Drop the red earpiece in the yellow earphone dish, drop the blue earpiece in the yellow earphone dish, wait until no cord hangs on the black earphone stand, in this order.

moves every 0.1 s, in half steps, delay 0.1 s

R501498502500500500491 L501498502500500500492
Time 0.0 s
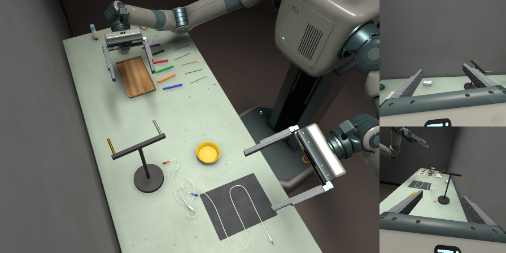C557 R448698429530526408406494468128e486724536 L536663318409525467463486592128e656704321

R508508490504506500500 L495514508500502496500
R515526472511512498486 L485540514500506488488
R527548450519522497500 L473572524501510478500e477510501
R536566430526530496486 L464598532501512471487e463514502
R543576421532536494500 L458614538502514466500e456520502
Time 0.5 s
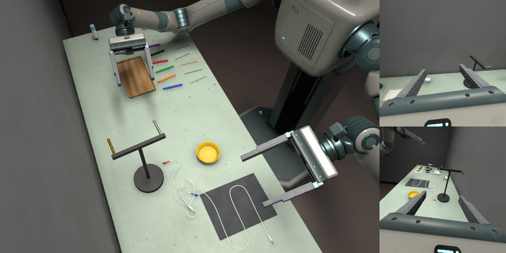C557 R451705422521534408403498477092e487726536 L532673321411534471466489593095e654705321

R545580415535540495486 L456622539503516463487e450518503
R545580415535540495500e507520451 L456624542504516462500e444520505
R547582414535540495486e507522429 L456626542504516462487e438522506
R547582416535542495500e507524410 L456626542503516460500e432522508
R547582416536542494486e509522395 L457626541502518461487e428522510
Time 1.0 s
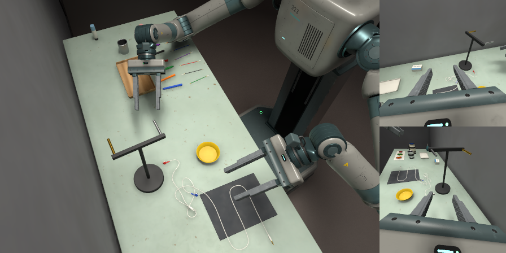C557 R461723404498556417400504506064e489731526 L523699329420558481474495596069e643709322

R548582418536542494500e514520380 L457624541502518461500e425522512
R549580420536542494488 L458624543502516461488e422524516
R548576422535540495500 L457622541502516461500e419520518
R545572429533538496495 L458622543502516461489e420524522
R538562441527532497500 L461616539503516463500e419522525
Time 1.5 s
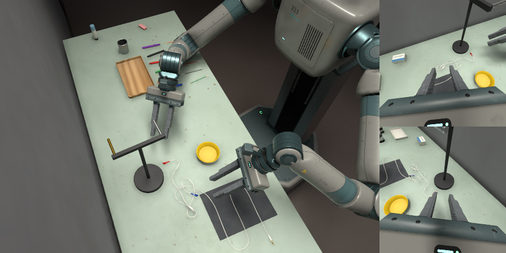C557 R470740387479575438406503535033e493734501 L513726337438578491485500599033e627714325

R532548454522524498500 L465610538502514466495
R521532470515516498500 L469592534502512470500
R513518483509510499500 L475572528501510478500
L484548520500506486500
L491528513499504491500
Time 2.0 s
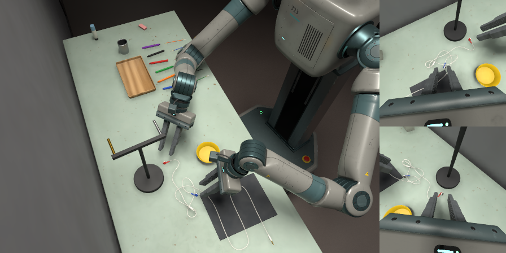C557 R475747380473582449412500547033e497734488 L507745343454589497494500600028e615717329

L497510507500502496500
L499502503
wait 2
R501498502
hold
R502496503 L500496504
L500494504
hold
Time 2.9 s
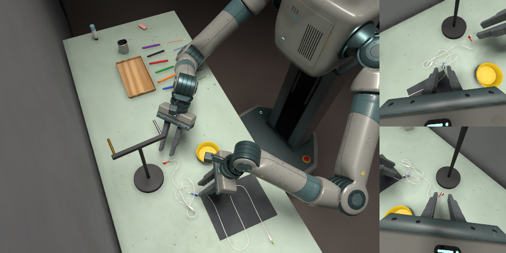C557 R475747380473582449412500547033e497734488 L506747344456590498495500600028e613717330

hold
hold
R501500502 L499500503500500500497
R496516493500504500500 L492516503
R491532482500508500500 L485534502500502500500
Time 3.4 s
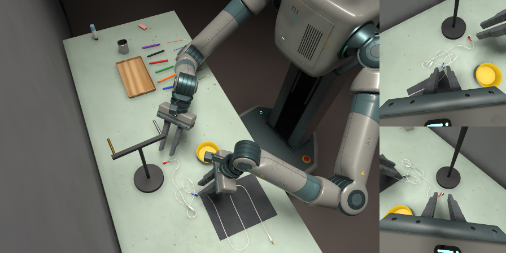C557 R475748380473582449412500547033e498734488 L506747344456590498495500600025e613717330

R486548474499510498500e508502486 L479552504
R485552472499512498500e500494488 L478556502500502500500
R485544476500510500500e496492490 L481550503
R489534483500508500500 L485538502
R494518490 L489520502
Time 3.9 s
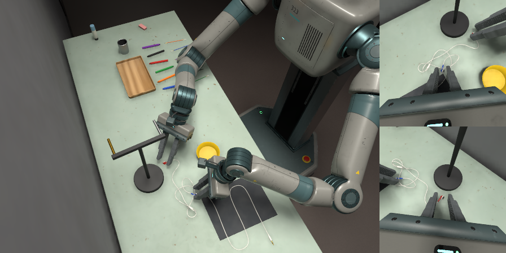C557 R472757374470582452416500553033e498734485 L501757344456590499496500600025e611721333

hold
hold
hold
R501500502500500500467 L499500503500500500475
hold
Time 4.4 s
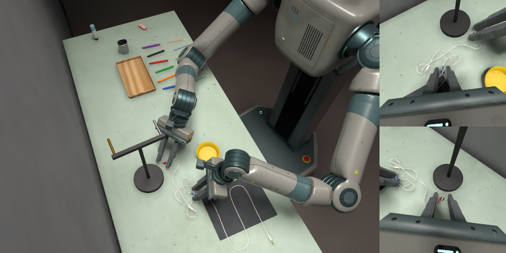C557 R471758374469582452416500554016e499734485 L501758344456590498496500600014e611722333

hold
hold
R501498502 L501496502
R505486508 L509478504
R510474515 L518458505
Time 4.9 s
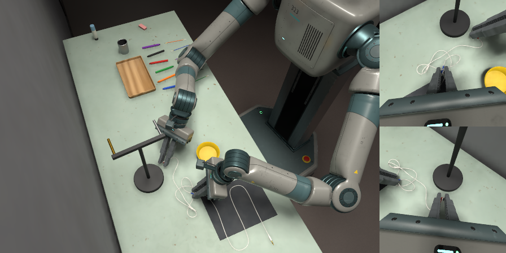C557 R471758374469582452416500554013e499734485 L501758344456590499496500600013e611722333

R516456525 L527438509e506482487
R520446532e476480515 L531430511e504480488
R521442534e465468520 L523446509
R519448533e467468519 L513470506
R514464522e479480511
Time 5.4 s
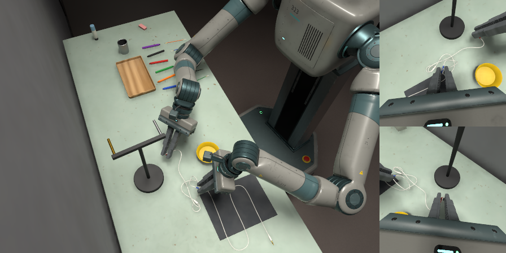C557 R475749379469582452416500554013e495731487 L506747346456590498496500600013e613718331

Re490490504
R503492505
hold
hold
hold
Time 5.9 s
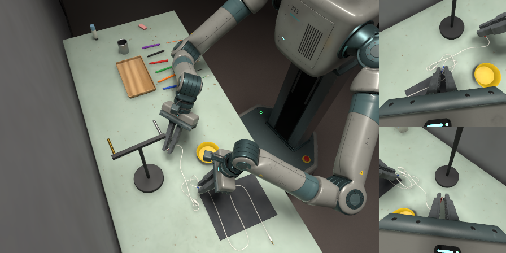C557 R476746381469582452416500554013e493729489 L506747346456590498496500600013e613718331

hold
hold
R507498503
R528496504503492501500
R555492505507484500500
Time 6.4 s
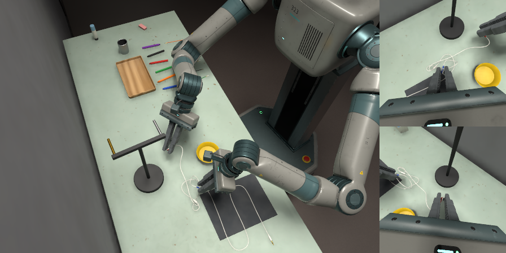C557 R477746381470582452416500554013e493729489 L506747346456590498496500600013e613718331

R587488507512474500500e482472490
R608486510515466498500e479466485
R622486510518462498500e473454479
R626494513518462498500e480458475
R618510511515466498500e491474475
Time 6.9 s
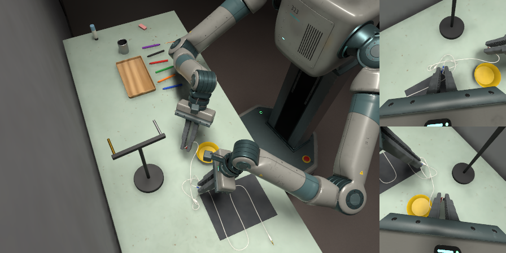C557 R495744382478586454407496536013e490725487 L506747346456590498496500600013e613718331

R602530512512472497500
R574544508508482497500
R546544506
R524530504
hold
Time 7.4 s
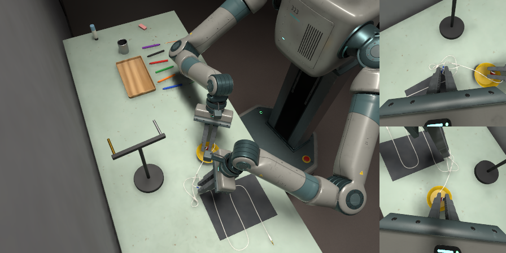C557 R513752384486590458402494521013e491724484 L506747346456590498496500600013e613718331

hold
hold
hold
R502510503502498499500
R504520507502498499514
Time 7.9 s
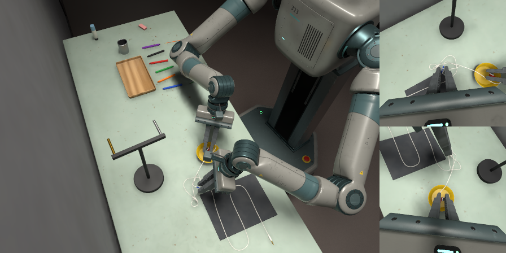C557 R513752384486590458402495521013e491725484 L506747346456590498496500600013e612718331

R504520507
hold
hold
R499496503 L503498505
R499482503 L511496517503494501500
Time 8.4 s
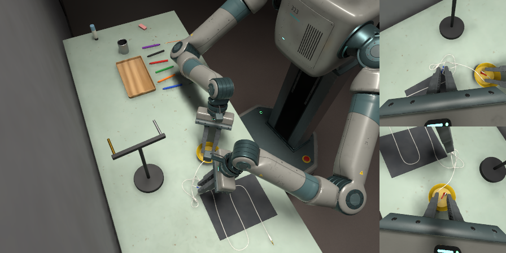C557 R514755384487590458402495520027e492726485 L506747346456590498496500600013e613718331

R499460506 L523494533508486502500
R495436515e475462494 L535492551514478500500
R486420530498498501520e454438510 L541492564517472501500
R471420556497498502500e445440544 L540492574519468500500
R457432579494496502515e445452577 L534494580521466499500
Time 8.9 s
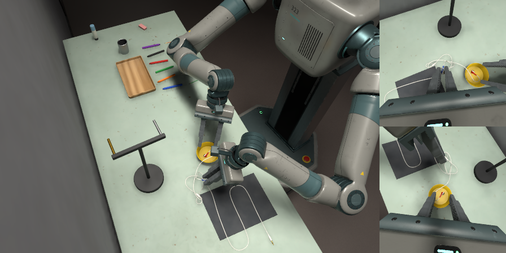C557 R511743388486589457402494519047e486718486 L512746355455589500481491598013e615722333

R449442596492496503500 L526494583521466499500
R448448601492494503514 L518494585521466499500
R448448601492494503500 L511494585519468500500
R448448601492494503511 L507498586519468500500
R450452597492494503500 L501508584516472499500e468522532
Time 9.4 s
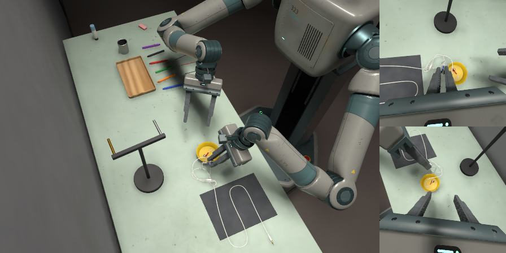C557 R500732408486586452402494516084e477712509 L516745372455589502458477588013e611730339

R453456591494496502506 L496516580514476500500e473508517
R463462576494496502500 L496524564e481502512
R471470559 L495526548506492501500e487508513
R484480534 L496518528
L500510514
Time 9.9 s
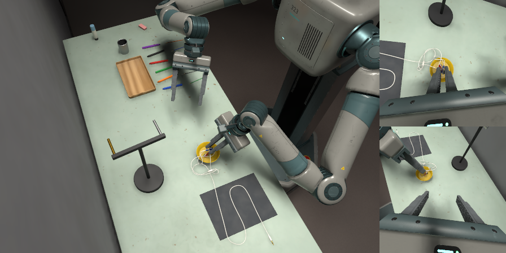C557 R492725423487584448401493514090e475706528 L514750385455589503449471581013e607732343

R500496504
hold
hold
hold
hold
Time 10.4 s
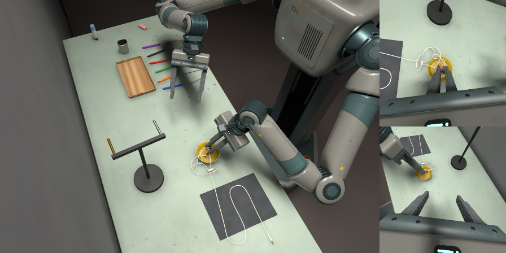C557 R492724423487584448401493514090e475706529 L514750386454589503449471581013e607732343

L503498498
hold
hold
hold
hold
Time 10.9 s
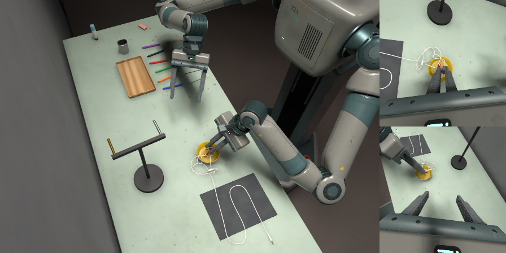C557 R492725423487584448401493514090e475706529 L515750385454589503449471581013e607732343

L494508509502500499500
L488516515
L486526516
L492528510500498500514
L499520506
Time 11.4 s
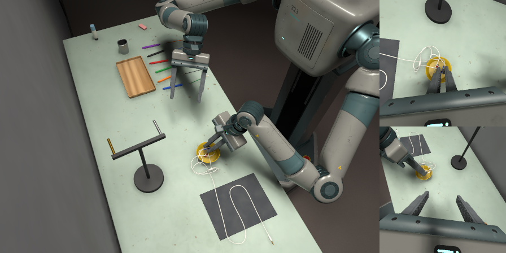C557 R492725423487584448401493514090e475706529 L512754387455589503448471580026e606734345

hold
L503502501
L502496499
L500480500
L502458499500500500509
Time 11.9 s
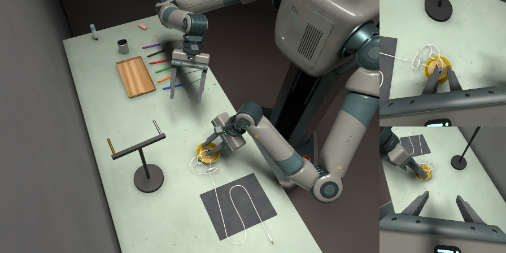C557 R492725423487584448401493514090e475706529 L512755387455589503448471580027e606734345

L506428501500500504500
L514406500500500507537e479446463
L523392499501500513500e493440455
L531392497502500518524e508436445
L532408499502502518500e517452456
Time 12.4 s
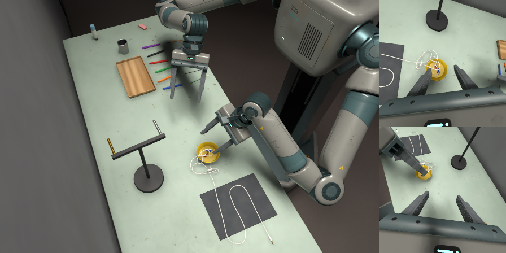C557 R492725423487584448401493514090e475706529 L514739387450587503449468580087e603727340

L529426498501502516500
R502498499 L519454500
L510476501500500504500
hold
hold
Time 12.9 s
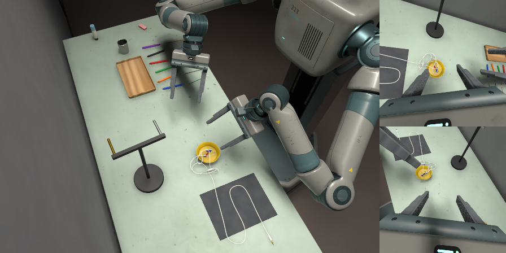C557 R492725423487584448401493514090e475706529 L519727387443582504453463580090e606720334

hold
hold
hold
hold
hold
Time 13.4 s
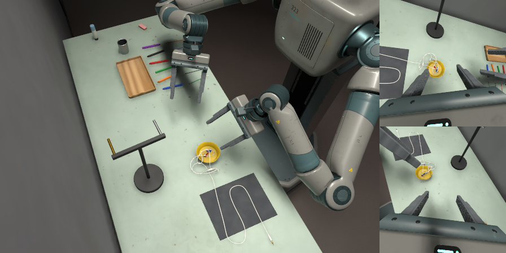C557 R492725423487584448401493514090e475706529 L519727387443582504453463580090e606720334

hold
hold
hold
hold
hold
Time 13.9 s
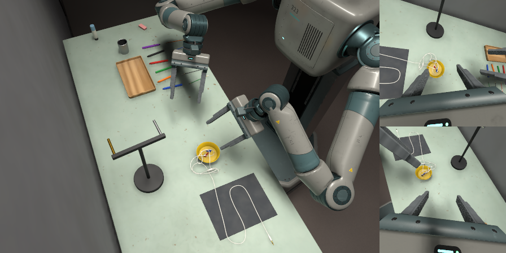C557 R492725423487584448401493514090e475706529 L519727387443582504453463580090e606720334

hold
hold
hold
hold
hold
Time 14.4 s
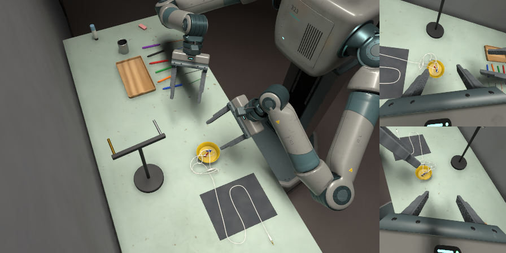C557 R492725423487584448401493514090e475706529 L519727387443582504453463580090e606720334

done
